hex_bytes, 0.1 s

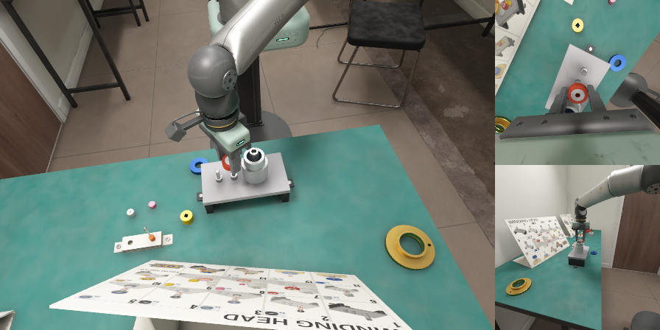R -72 514 404, 0 100 0, -61 0 79, 38. Base. Camera 643, -5 80 60, 100 6 0

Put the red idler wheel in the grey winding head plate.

7FE7FC826800800800BEE800800800
